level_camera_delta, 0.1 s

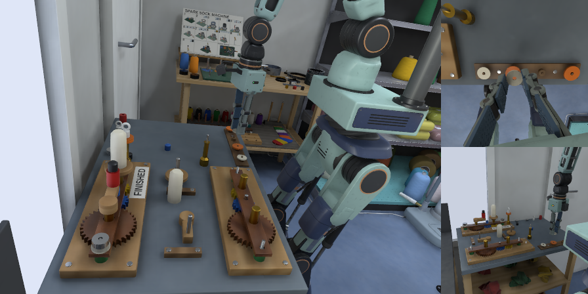R 108 356 851, 0 100 1, -39 -1 92, 28. Base. Camera 447, 7 46 89, 99 -15 0

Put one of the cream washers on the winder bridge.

R498494450499500500490 B500500500
